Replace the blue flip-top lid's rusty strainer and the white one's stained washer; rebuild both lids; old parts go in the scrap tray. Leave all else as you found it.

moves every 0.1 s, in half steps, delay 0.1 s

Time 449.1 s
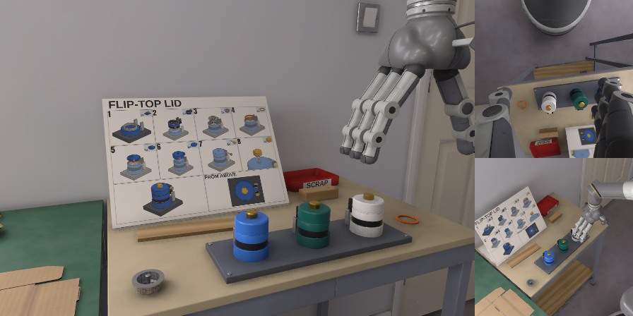C513 R567519368500600500401500483152t500408676i530590678m500590678r470590678e587405282

hold
B503500505
B512500518
B523501535
R496502502 B533501550
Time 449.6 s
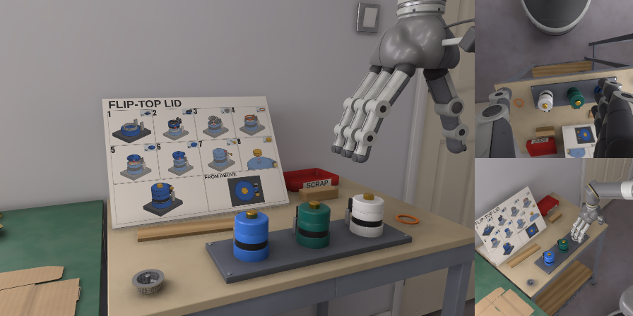C513 R559519371499600500402500478152t500408676i530590678m500590678r470590678e583405286

B540502559
R498500501 B543503565
B543503566
B540502558
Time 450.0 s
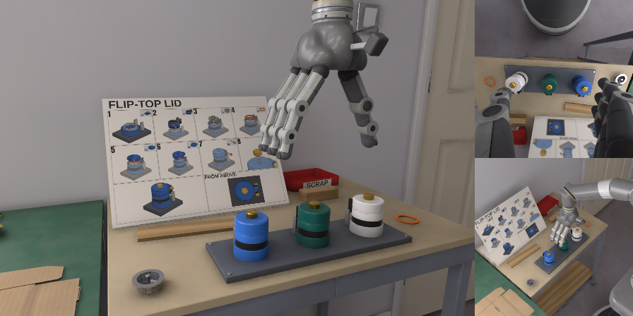C513 R528519380500600500409500460152t500408676i530590678m500590678r470590678e568405302

B534502549
B524501537
B513501519
R504498498
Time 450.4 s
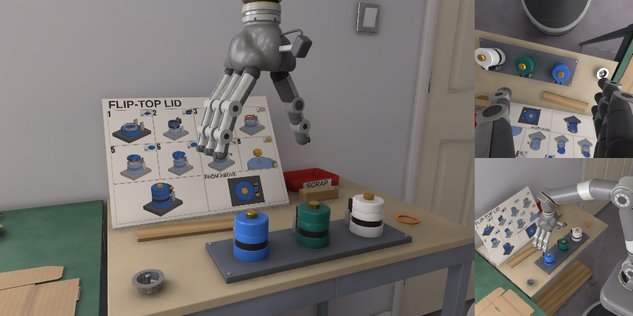C513 R509519383500600500414500449152t500408676i530590678m500590678r470590678e558405309

R504498500
hold
hold
hold
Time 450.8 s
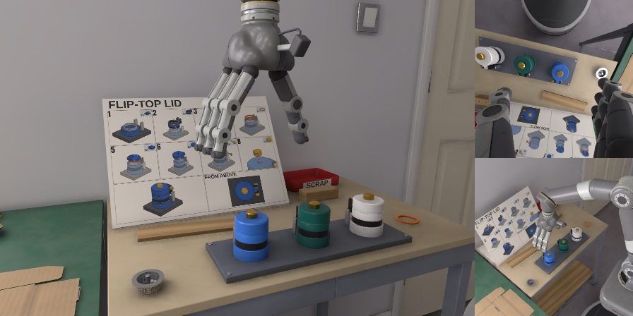C513 R510519383500600500414500450152t500408676i530590678m500590678r470590678e559405309

hold
Ri500502499r500502499 B500500500
Ri500511495r500511495
Ri500517491r500517491
Ri500523487r500523487
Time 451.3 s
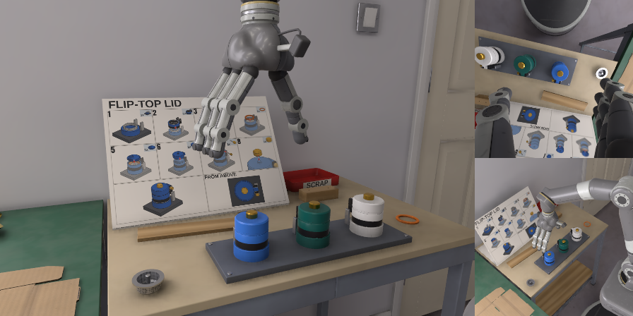C513 R510519383500600500414500450152t500408676i530599674m500590678r470599674e559405309

Ri500521487r500521487
Ri500518487r500518487
hold
hold
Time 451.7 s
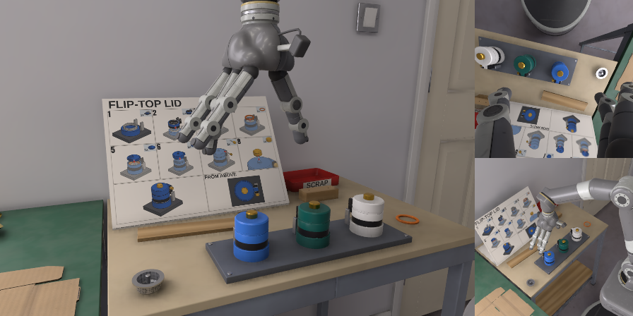C513 R510519383500600500414500450152t500407676i530622660m500590678r470622660e559405309

Ri500504496r500504496
R500500500500506500500t500509500i500503497m500492500r500503497
R500502500498518501500t500512500m500488500
R500502500499532503500t500511500m500489500
R502504499500546504500t500509499m500490499
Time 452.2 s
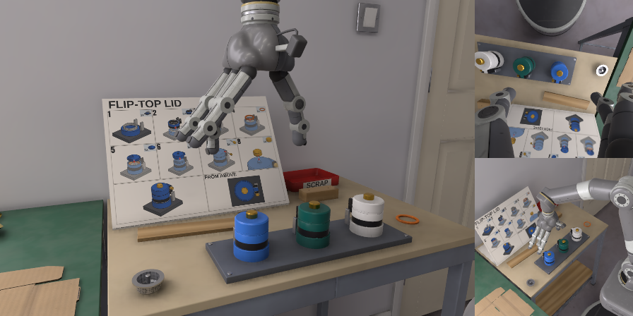C513 R510520383499600500408499462137t500418677i530621660m500579679r470621660e558405309

R502504499498554505500t500508499m500489499
R502504499498558505500t500507500m500489500
R502504499501558506500t500506500m500488500
R501504497501556506500t500507500m500488500
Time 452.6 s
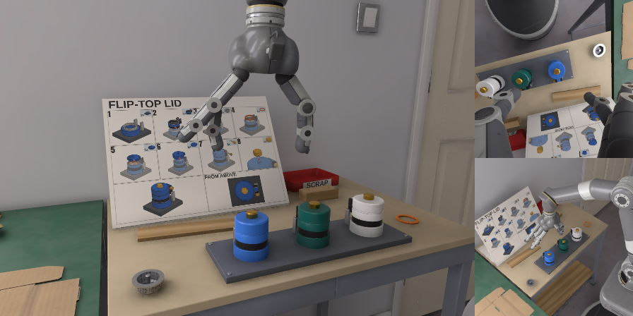C513 R510521383495600501400495505116t500426676i530621660m500566678r470621660e559405308

R501504497501556506500t500507500m500488500
R500504500501558506500t500508499m500488500
R501504497503558505500t500509500m500488499
R502504499503556505500t500509500m500488494
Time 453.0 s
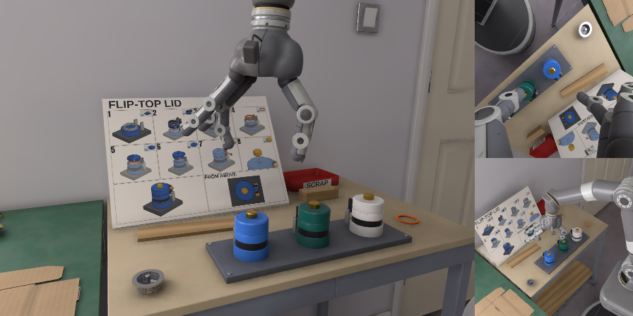C513 R510521382491600505412490547092t500435676i530621660m500551678r470621660e559404305

R501504497502556504500t500509500m500488488
R500504500504558503500t500510500m500487484
R499504498506556504500t500510500m500490488
R501504497506556504500t500510499m500497494
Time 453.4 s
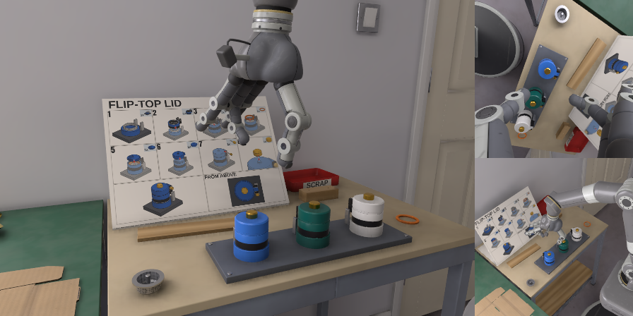C513 R510523382492599511441486580065t500445676i530621660m500534662r470621660e559403302

R499504498504558503500t500511492m500498498
R499506498504558503500t500512487
R499504498505558502500t500512484
R499502498507556501500t500510490
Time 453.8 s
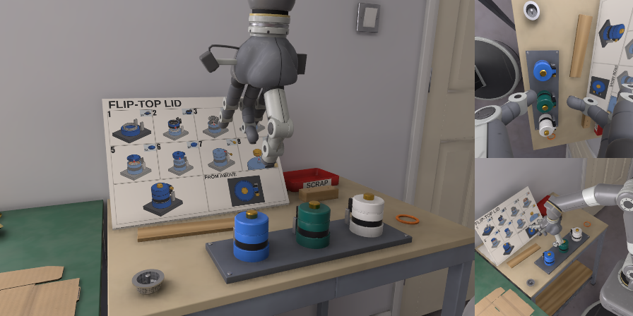C513 R510524382496598517482482597048t500460665i530621660m500532660r470621660e558403300

R499504498506556499500t500506500i500502498m500490497r500502498
R499506498506558499500t500495505i500504497m500499500r500504497
R499506498506558499500t500498499
R497504499504558498500t500501495
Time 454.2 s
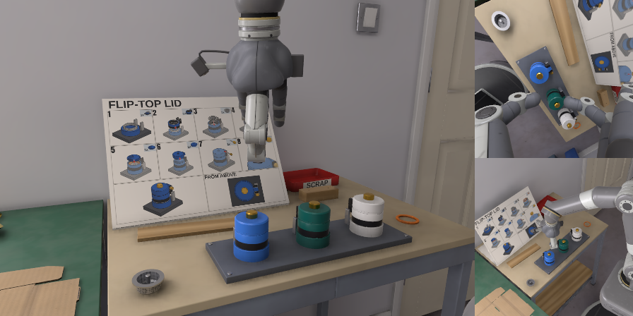C513 R510525382505598522525478594043t500463663i530623659m500529659r470623659e555403300

R498504501505558497500t500503495m500501500
R498504501505558497500t500506498i500497503m500489496r500497503
R497504499505556497500t500501499i500500499m500501500r500500499
R498504501504556496500i500501499
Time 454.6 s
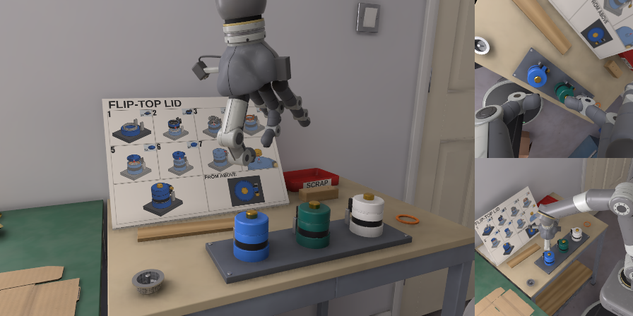C513 R510525382516597520562474574034t500467658i530623659m500525658r470623658e549405302

R500506500502558495500t500499500i500502498
R498506501503558496500r500503497
R498506501504556496500r500503497
R498504501502556495500r500503497
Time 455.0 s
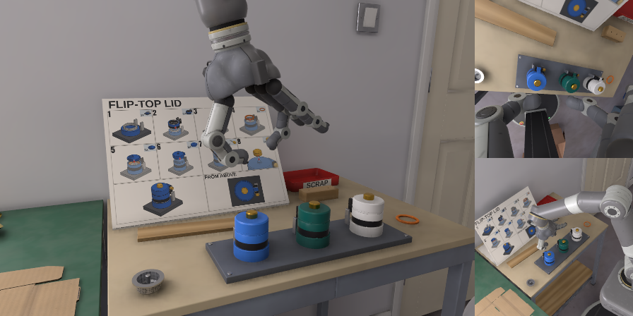C513 R510526382527595513587470539041t500466658i530625657m500531660r470620661e542409306

R498504501501556493500
R501506502501558493500r500506495
R499506503500558496500
R500504504500556496500r500505496
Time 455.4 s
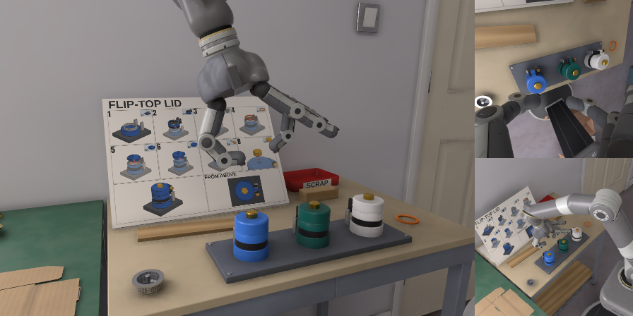C513 R510528382534594499594466497042t500466658i530625657m500531660r470622660e534413311

R502504504499556494500r500503497
R501506502497556495500
R501506502498556496500
R502504504498556496500
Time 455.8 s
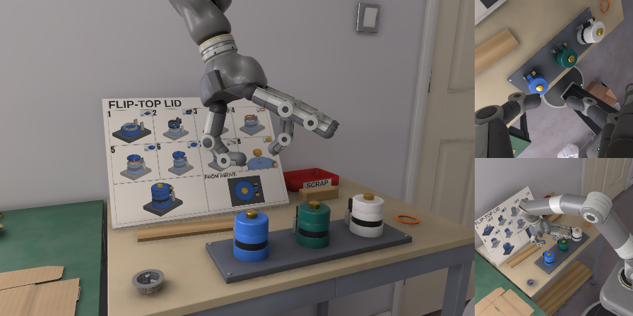C513 R510529382534593483583462458042t500466658i530625657m500531660r470624657e529419317

R501502502496550497500
R501504502496538497500
R503502501497522499500
hold
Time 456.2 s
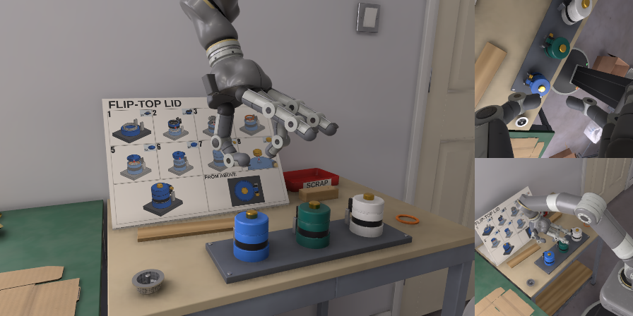C513 R510529382529591472566460437042t500466658i530625657m500531660r470625657e527422321

R500500500500502500500
hold
R500500500
R500502504499500498500t500510500m500492501
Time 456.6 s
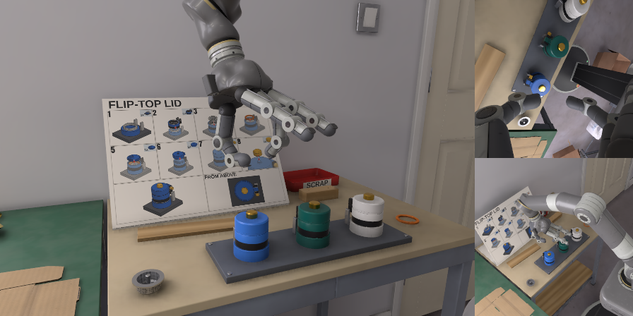C513 R510529382529591472565460436042t500466658i530625657m500531660r470625657e527422321

R498510510497502499500t500513500m500488501
R494522519496508496500t500512500m500488500
R492530529491514491500t500509499m500489499
R491538531488518490500t500507499m500494499
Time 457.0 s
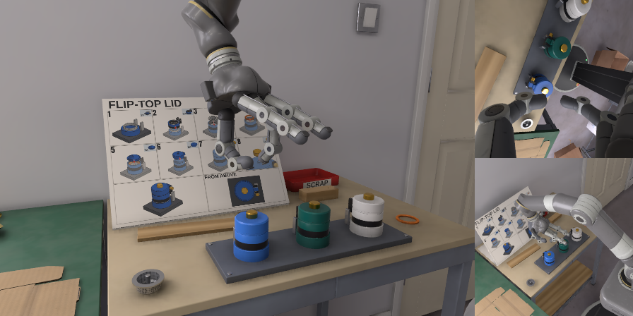C513 R509533386531589466559454434017t500478658i530625657m500519660r470625657e523429327

R491542531486520489500t500499500m500499500
R491542527486520489500t500500497i500497503m500492496r500497503
R494542523484522490500t500501500i500500501m500498500r500500501
R497540517484522490500t500502498i500499501m500496498r500499501
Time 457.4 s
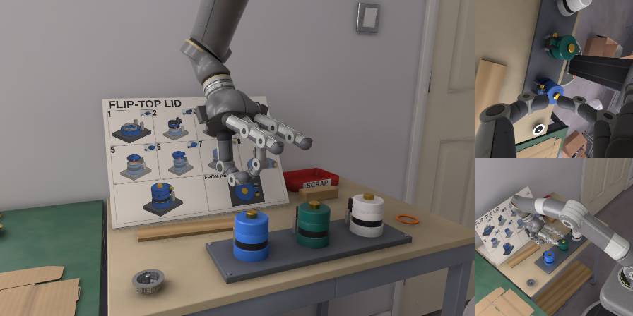C513 R507542391531581451544442432008t500480657i530624658m500512658r470624658e518446341

R499542512484522490500t500509496i500497502m500488494r500497503
R500542504485522492500t500501500i500501499m500499500r500501499
R504542496485520492500t500505498i500500499m500494497r500499500
R506534490487516496500t500499503i500503497m500508505r500503497
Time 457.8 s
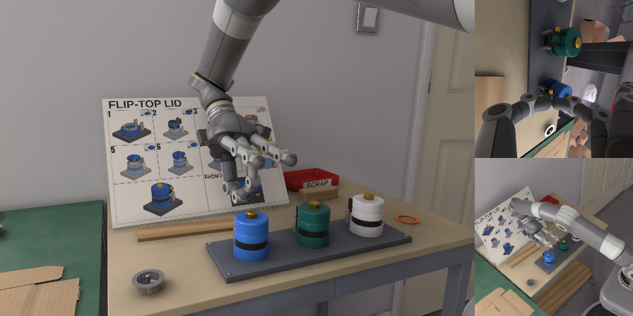C513 R507551392528572437528431433000t500484656i530620661m500507656r470622659e518461351

R505524488492510497500i500505496
R504514491496506500500i500503497
R502506495498502501500
Ri500505496m500501500
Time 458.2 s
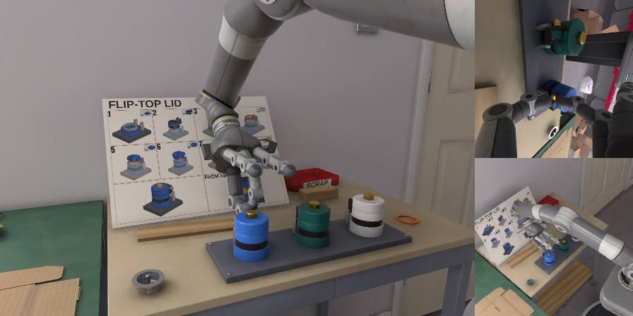C513 R508555390525569432524428435007t500484658i530618663m500514660r470624657e519464353

hold
hold
R503506492i500505496
R504512485
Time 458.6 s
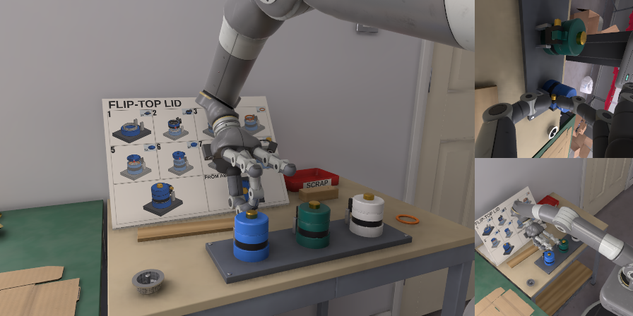C513 R508555390525569432524428435007t500484658i530623659m500514660r470625657e518463352

R504510487i500502498
R504506494
hold
R501502497
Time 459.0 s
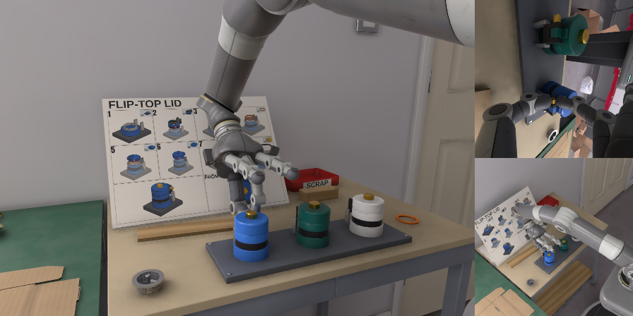C513 R509557388525569433525428435007t500484658i530625657m500514660r470625657e518462351

Rt500505500m500496501
Rm500496501
Rt500505500m500496501
Rt500500499m500499500
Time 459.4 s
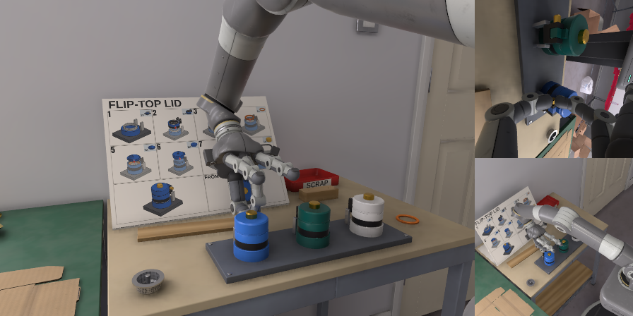C513 R509557388525569433525428435002t500486659i530625657m500511661r470625657e518462351

Rt500503497i500497502m500495497r500498502
Ri500495505r500494505
Rt500504498i500493506m500494497r500493506
R502500499t500505498i500493506r500492506
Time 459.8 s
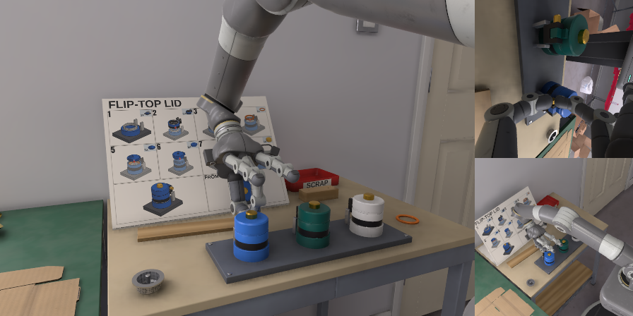C513 R509557388525569432525428435002t500486658i530620661m500511660r470620661e518462351

R504500500t500505497i500494505m500493496r500492506
R508500503t500506497i500495504m500492496r500492505
R511500504t500504498i500497502m500494497r500495503
Rt500501499i500501499m500498499r500502499
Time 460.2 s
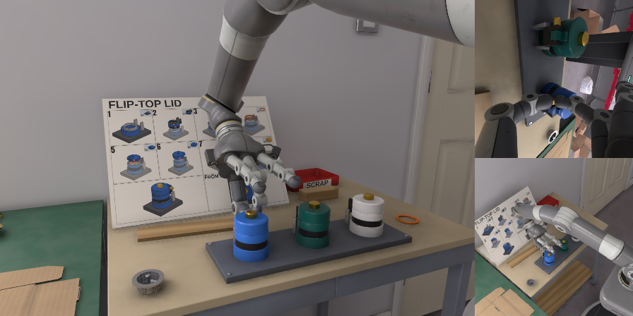C513 R510557388525569432524428435002t500486658i530614666m500511660r470611667e518462352

R501498502t500499500i500503497m500501500r500506496
R494496501t500497500m500502500
R490496498i500502499
R494500496t500499500i500503498m500502500r500502498
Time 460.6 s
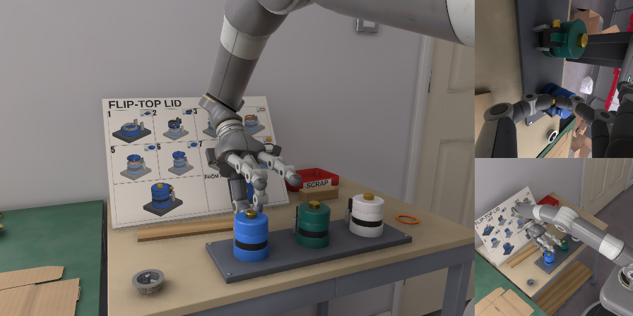C513 R509556388525569433525428435005t500484658i530617663m500512660r470616664e518462351

R498504496i500504497r500505496
R501504497i500504496m500501500r500506495
Ri500505496r500506496
Rm500501500
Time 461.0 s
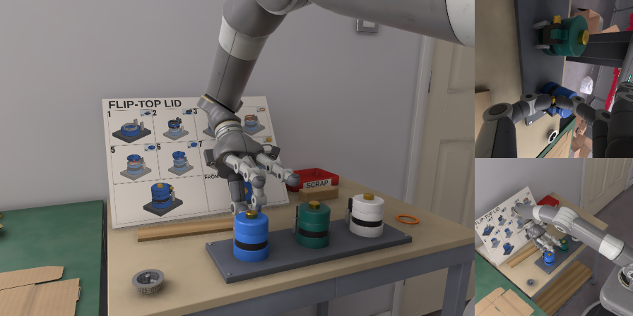C513 R509557388525569432524428435006t500484658i530618663m500513660r470622659e518462351

Rt500505499i500506494m500496500r500503498
hold
Rt500505500m500496501
Rt500501499m500498499
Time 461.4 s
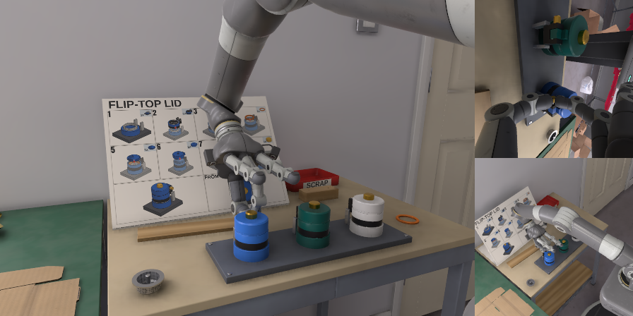C513 R509557388525569433525428435002t500486659i530619662m500511661r470624657e518462351

Rt500504497i500502498m500493496r500497502
Rt500507494i500499501m500489492r500494505
Rt500508494i500495504m500487492r500491507
Rt500509494i500494504r500493506
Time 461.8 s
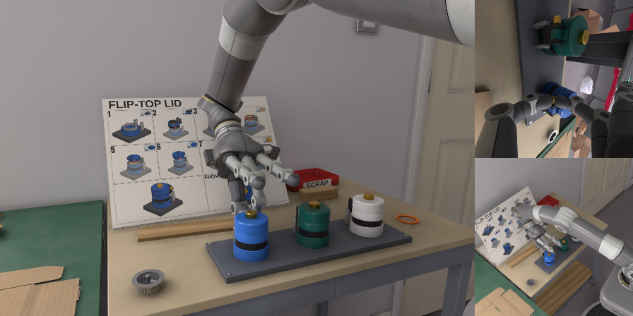C513 R509557388525569432525428435002t500486658i530617664m500511660r470615665e518462351

R503500501t500509495i500493505r500495504
R504500500i500493504r500497502
R505500502i500492505
Rt500508496i500493504m500489494r500498501
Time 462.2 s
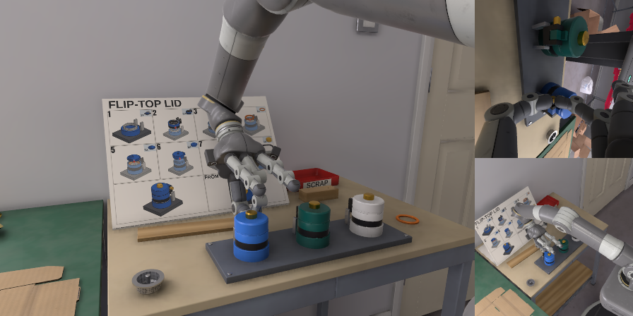C513 R510557388525569432525428435002t500486658i530607670m500511660r470609670e518462351

Rt500505497i500492504m500492496r500497502
Ri500494503m500494497r500497502
Ri500494503r500496502
Ri500494502r500499501
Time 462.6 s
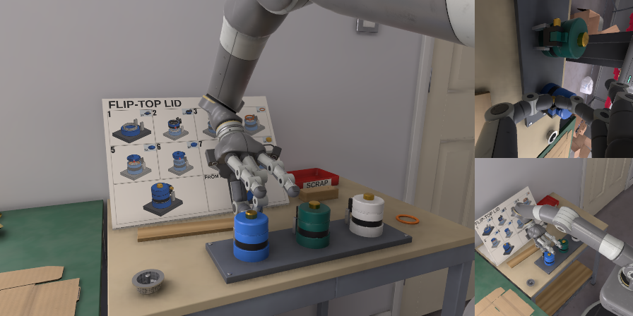C513 R510557388525569433525428435002t500486658i530599674m500511660r470605672e518462351

R505500502r500499500
R511500504i500497501r500498501
R513500504r500499500
R513500504r500497501
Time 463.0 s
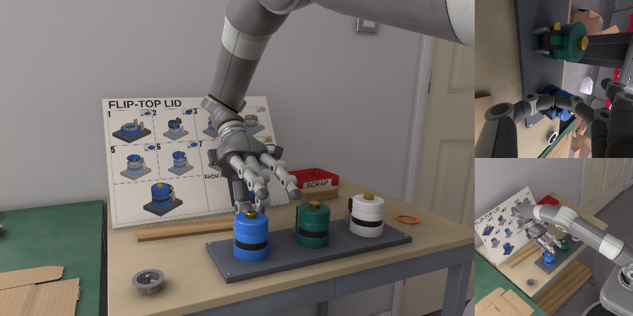C513 R512557389525569433524428435002t500486658i530595676m500511660r470603673e519462352

R514498506
R516498505503500501500r500495502
R518498504511500504500r500495502
R519498502519500506500r500495502
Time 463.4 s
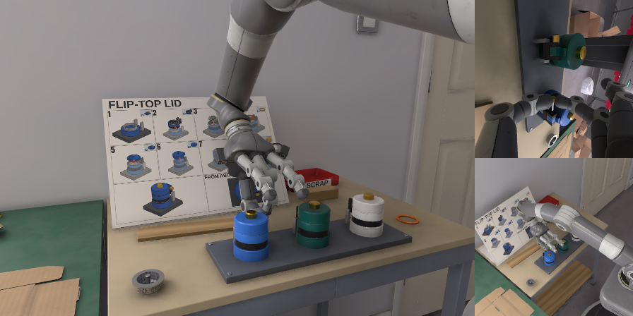C513 R515557390524572435525431433002t500486658i530594676m500511660r470598675e520459351

R518500500525498510500e504434464
R514504497530498512500
R508506494532500511500
R505508493532502511500m500493496r500499501
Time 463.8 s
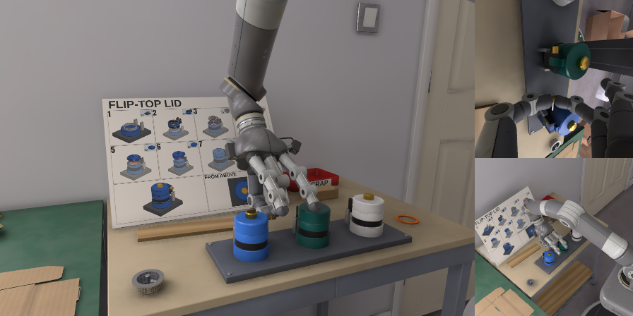C513 R518558390518586452530448420002t500486658i530594676m500511660r470596676e520445342

R504512494530500512500
R504514494530498512500
R503518492532500511500
R501520493530500512500
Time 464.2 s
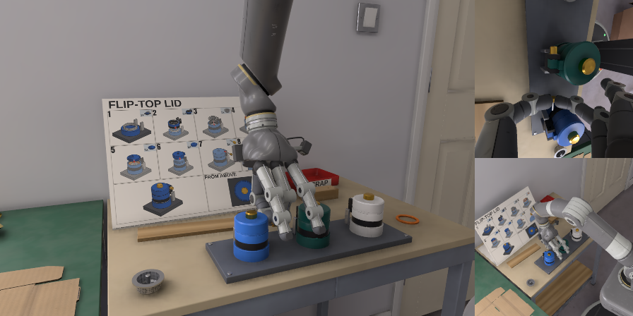C513 R519562389510596473534471410002t500486658i530594676m500511660r470595676e521433331

R501524493528498511500
R500526496525498510500
R501520497516500505500
R500512500t500503498m500495498
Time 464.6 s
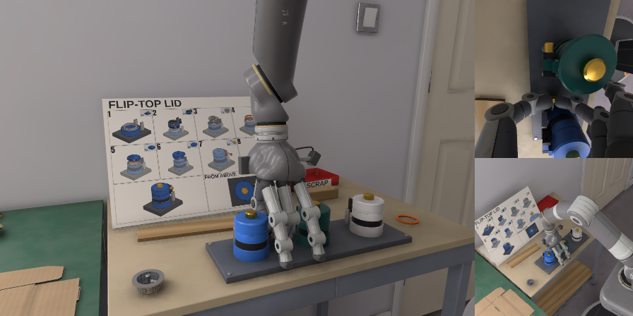C513 R519567388504599490535489407002t500486658i530594676m500511660r470595677e523428326

R498508501t500501499m500498499
R500504500t500499500m500501500
R502502499t500497500m500502500
Rt500496500m500504500
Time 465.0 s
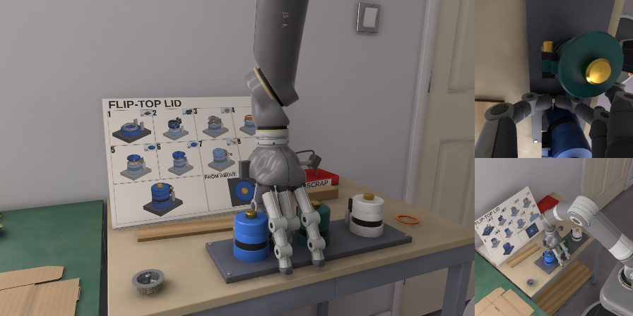C513 R519568388504599490535490407003t500485658i530594676m500512660r470595677e522428326

Rt500495500m500505500
hold
R500498500t500497500
R500486500500496500500t500497501
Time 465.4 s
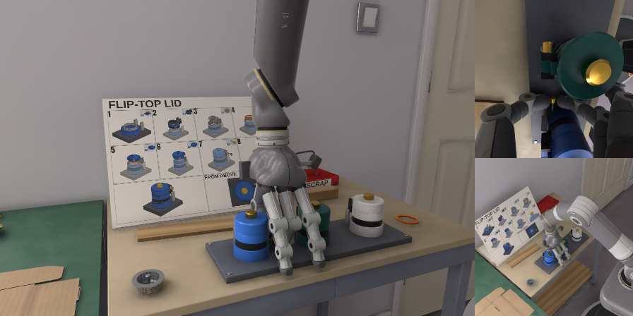C513 R519568388504599490535490407012t500481658i530594676m500516660r470595677e522428326

R497468499500492500500t500496500i500507497m500504500r500507497
R493444495503482501500t500497500i500516491r500517491
R487426488504472503500i500517491r500521487
R484426481504466503500i500516490r500519487
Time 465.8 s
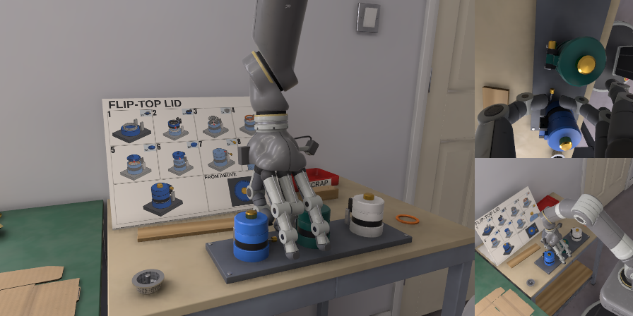C513 R517557386504600492548492412019t500478658i530607669m500520660r470609669e527421320

R481436480504464503500i500513491r500512491
R479450479503464501500i500512491r500509493
R479460479503464501500
R479472479504464503500i500505496r500503497
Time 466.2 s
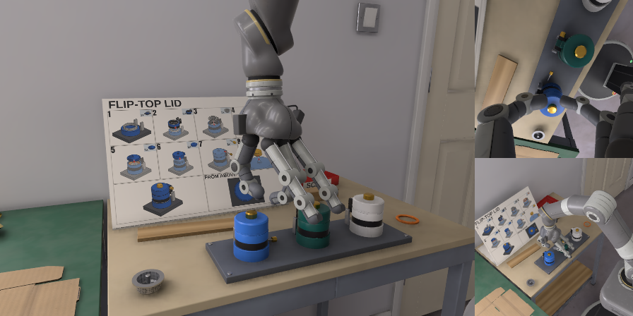C513 R513545382504600497570495429019t500477658i530623658m500520660r470623658e533414311

R479480479503462505500t500501500
R481494480502462504500r500502498
R483506484502466504500r500504496
R487516488502474504500
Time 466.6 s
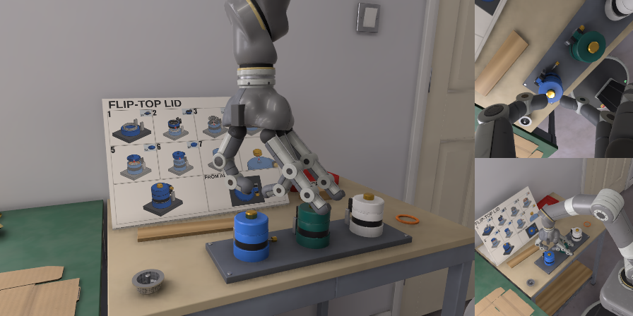C513 R508543378501600500587499451019t500478658i530624657m500520660r470621660e537411308

R495520494501482502500r500505496
R499514498
R498504501501498502500r500503497
hold
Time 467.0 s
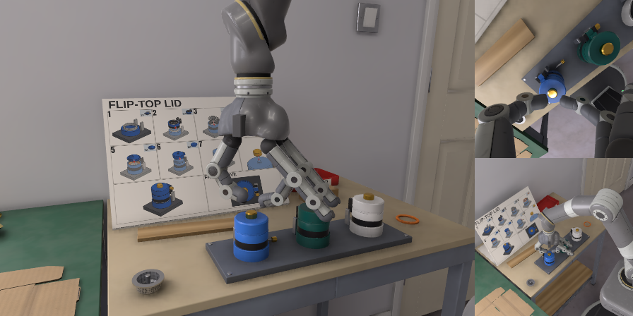C513 R507546377500600500591500459019t500478658i530624657m500520660r470625657e536412309

hold
R500514500500504500500
R497524499498506501500
R498522501
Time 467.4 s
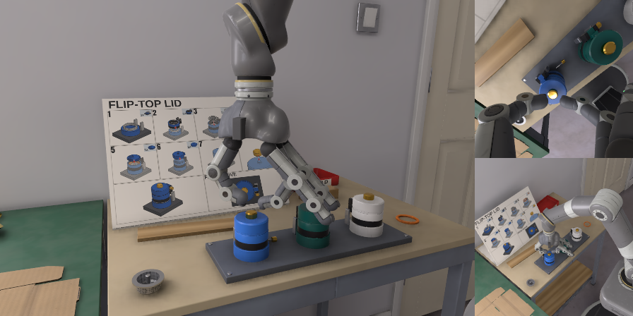C513 R507549377500600500590500457019t500478658i530624657m500520660r470625656e535413310

R500512500500502500500
R502504499
hold
hold
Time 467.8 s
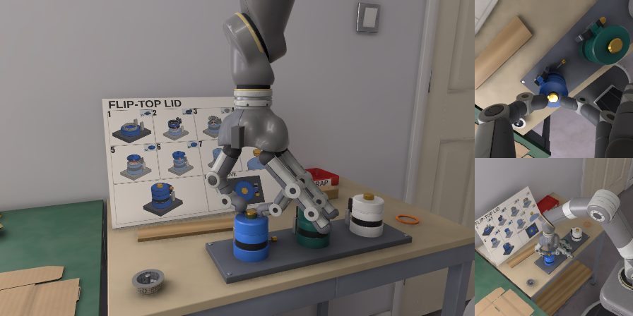C513 R507550377500600500590500456019t500478658i530624657m500520660r470625656e534413311

Rt500505500m500495500
hold
Rm500495500
Rt500504500m500495500
Rt500500499m500496498r500499501
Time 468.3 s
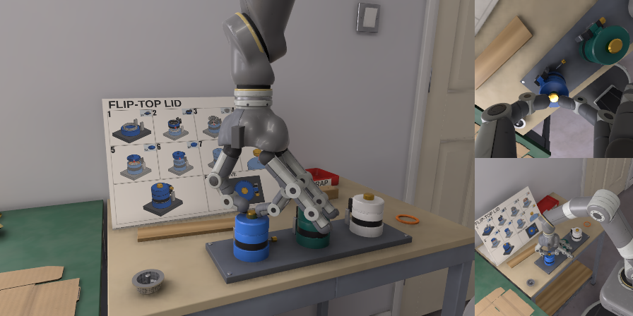C513 R507550377500600500590500456011t500482659i530624657m500517661r470625656e534413311

Rt500503497i500497503m500491495r500493506
Rt500507495i500493506m500487492
Ri500491508m500487492r500493506
R500498500t500509495i500492506m500486492r500492506
R500492500i500491506r500492506
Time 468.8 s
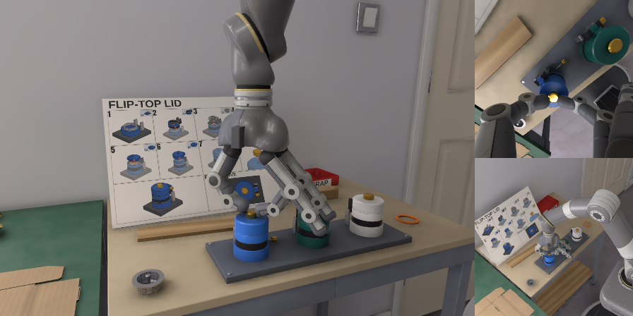C513 R507550377500600500590500456011t500481658i530618663m500516661r470618663e534413311

R500484500i500494505r500492506
R500476500i500498501r500492505
R500474500r500492505
R500478500i500499501r500493504
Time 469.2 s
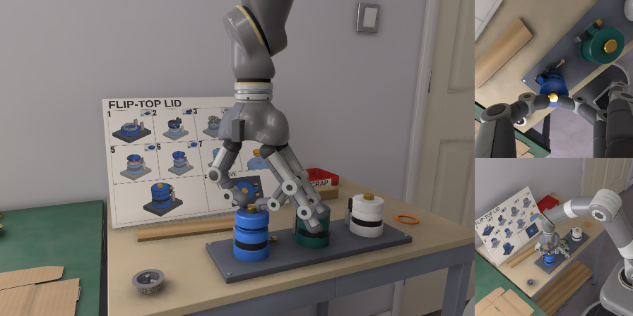C513 R507546377500600500590500456011t500481658i530607670m500516660r470608670e536412309

R498486501i500495503r500493504
hold
Ri500499501r500495502
R502500499i500499501
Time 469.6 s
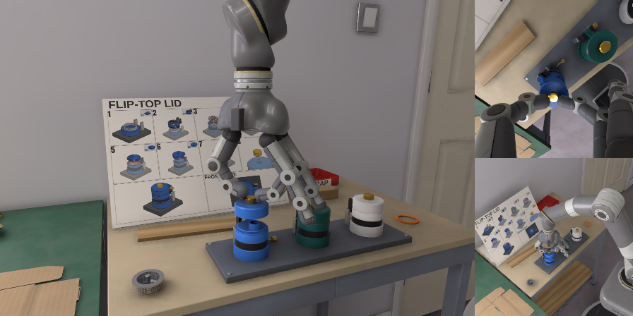C513 R507544377500600500590500456011t500481658i530604673m500516660r470599675e537411308

Ri500499500r500497501
Ri500502498r500497501
R500498500
R497488499500504500500i500498501r500498501
R492480497502508499500i500494503
